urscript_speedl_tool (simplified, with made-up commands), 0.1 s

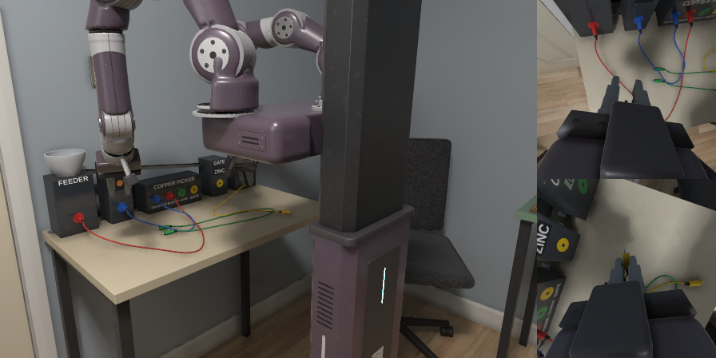R -72 370 1329, 15 83 53, 97 -2 -25, 12. L -379 292 968, -24 82 52, 91 0 42, 27. Base. Camera 455, 0 26 96, 100 0 0

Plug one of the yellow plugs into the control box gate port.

right: speedl(in_tool([-0.029, -0.086, -0.027, 0.39, 0.02, -0.62]), a=5)
right: rq_move(254)
left: speedl(in_tool([0.000, 0.000, 0.000, 0.00, 0.00, 0.00]), a=5)
left: rq_move(183)
set_base([0.000, 0.000, 0.00])
